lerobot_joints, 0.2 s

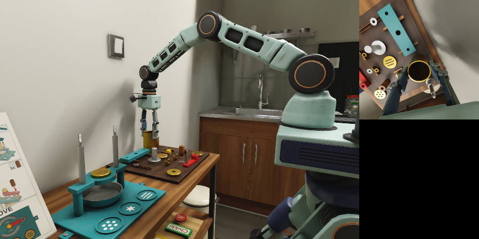R joints 9 57 1 65 0 58 -87, 658 -99 100, 0 1 -100, 98 -21 0, 59. Torso joints 350. Base. Camera 78 727 339, 45 -88 -17, -89 -46 1
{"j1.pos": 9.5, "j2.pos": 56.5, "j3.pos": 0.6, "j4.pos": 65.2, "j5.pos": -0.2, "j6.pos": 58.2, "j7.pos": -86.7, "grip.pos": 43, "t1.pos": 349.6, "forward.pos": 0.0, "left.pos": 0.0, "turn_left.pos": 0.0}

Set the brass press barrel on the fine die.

{"j1.pos": 9.5, "j2.pos": 56.5, "j3.pos": 0.7, "j4.pos": 65.2, "j5.pos": -0.2, "j6.pos": 58.2, "j7.pos": -86.7, "grip.pos": 36, "t1.pos": 349.4, "forward.pos": 0.0, "left.pos": 0.1, "turn_left.pos": 0.0}
